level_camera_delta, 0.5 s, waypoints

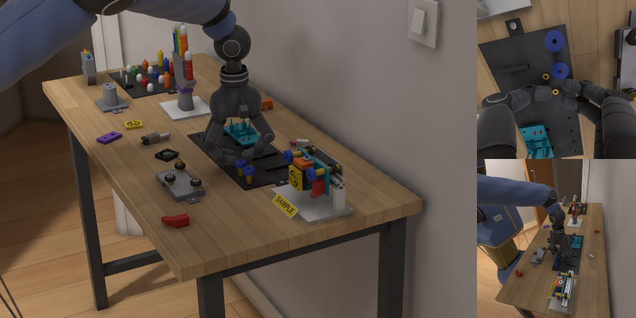R -36 737 1567, 0 100 0, -99 0 -17, 14, tips 0 -19 158, 15 18 161, -15 18 160. Base. Camera 759, -2 42 91, 100 5 0

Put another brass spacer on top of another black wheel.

R501516499500500500501t500500500i500500499m500499500 B500500500
